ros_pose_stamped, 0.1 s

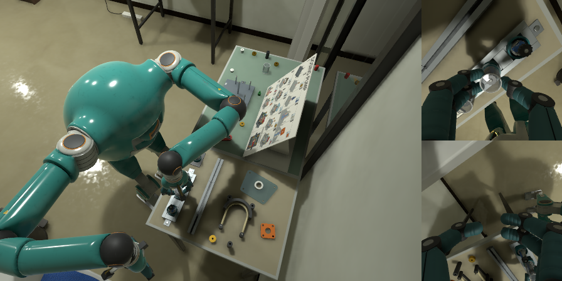R 458 -354 117, 0 0 -100, -98 22 0, 24, tips 0 -21 130, 12 20 131, -12 20 131. L 389 -109 64, -1 -1 -100, -53 -85 1, 23, tips 0 20 145, 12 -20 146, -12 -19 146. Base. Camera 675 -294 965, -30 41 -86, 81 58 0
right_pose: {position: {x: 0.4576, y: -0.3537, z: 0.1174}, orientation: {x: -0.626, y: 0.780, z: 0.000, w: 0.001}}
right_gripper: {position: 0.0238}
right_thumb: {thumb_x: 0.0000, thumb_y: -0.0209, thumb_z: 0.1295}
right_index: {index_x: 0.0115, index_y: 0.0199, index_z: 0.1306}
right_middle: {middle_x: -0.0115, middle_y: 0.0200, middle_z: 0.1311}
left_pose: {position: {x: 0.3886, y: -0.1093, z: 0.0636}, orientation: {x: 0.962, y: -0.273, z: -0.006, w: 0.006}}
left_gripper: {position: 0.0226}
left_thumb: {thumb_x: 0.0000, thumb_y: 0.0204, thumb_z: 0.1453}
left_index: {index_x: 0.0115, index_y: -0.0200, index_z: 0.1461}
left_middle: {middle_x: -0.0115, middle_y: -0.0186, middle_z: 0.1461}
base: {forward: 0.0000, left: 0.0000, turn_left: 0.000}

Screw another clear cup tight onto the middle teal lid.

right_pose: {position: {x: 0.4578, y: -0.3536, z: 0.1173}, orientation: {x: -0.626, y: 0.780, z: 0.000, w: 0.001}}
right_thumb: {thumb_x: 0.0000, thumb_y: -0.0200, thumb_z: 0.1295}
right_index: {index_x: 0.0115, index_y: 0.0192, index_z: 0.1307}
right_middle: {middle_x: -0.0115, middle_y: 0.0202, middle_z: 0.1311}
left_pose: {position: {x: 0.3888, y: -0.1083, z: 0.0627}, orientation: {x: 0.867, y: -0.497, z: -0.006, w: 0.002}}
left_gripper: {position: 0.0079}
left_thumb: {thumb_x: 0.0000, thumb_y: 0.0052, thumb_z: 0.1399}
left_index: {index_x: 0.0115, index_y: -0.0072, index_z: 0.1415}
left_middle: {middle_x: -0.0115, middle_y: -0.0074, middle_z: 0.1426}
base: {forward: 0.0001, left: 0.0002, turn_left: 0.000}
